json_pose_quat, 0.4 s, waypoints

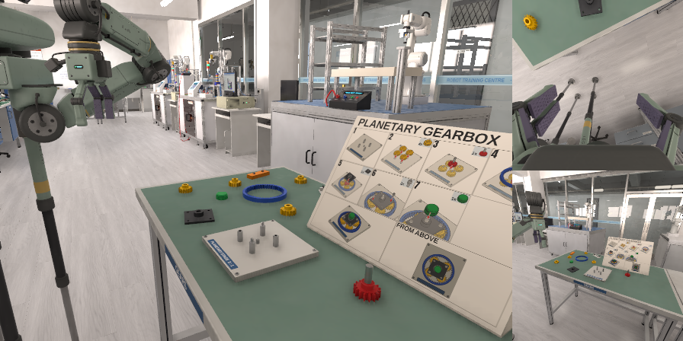R 460 -212 259, 0 0 -100, 0 -100 0, 120. Base. Camera 778 -991 354, 7 96 -27, 100 -7 0
{"arm": {"position": [0.460, -0.212, 0.259], "rotation": [0.000, 1.000, 0.000, 0.000], "gripper": 0.120}, "base": [0.000, 0.000, 0.000]}

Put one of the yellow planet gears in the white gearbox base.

{"arm": {"position": [0.460, -0.213, 0.259]}, "base": [0.023, -0.055, 0.069]}
